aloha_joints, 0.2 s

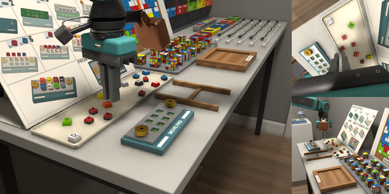R joints -52 13 95 0 73 130, 503 558 62, 0 -1 -100, 98 20 0, 10. Camera 20 819 293, 74 -54 -40, -59 -81 -1
[-0.902, 0.219, 1.657, -0.002, 1.268, 2.276, 0.09]

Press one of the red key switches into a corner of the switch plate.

[-0.916, 0.289, 1.575, -0.003, 1.272, 2.064, 0.09]
